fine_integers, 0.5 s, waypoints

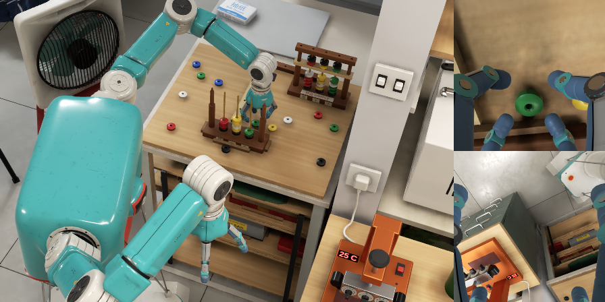R 349 -296 1197, 0 0 -100, 0 100 0, 126, tips 0 -73 123, 72 0 123, 0 72 123, -72 0 123. L 452 456 789, -1 0 -100, 94 34 0, 48, tips 0 31 123, 31 0 123, 0 -31 123, -30 0 123. Base. Camera 402 -1031 2349, -2 65 -76, 100 6 3
34922,-29631,119747,6,31403,-5,12610,0,-7255,12322,7239,0,12327,0,7238,12328,-7238,0,12328,45214,45600,78912,-18040,-25635,6,4797,0,3078,12308,3051,0,12320,0,-3059,12291,-3024,0,12313,0,0,0

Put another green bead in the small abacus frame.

34934,-29634,119742,1,31427,11,12610,0,-7253,12323,7235,0,12329,0,7235,12329,-7235,0,12329,45231,45680,77755,-18042,-25647,-9,4788,0,3087,12307,3109,0,12315,0,-3069,12286,-3036,0,12308,45,-5,4
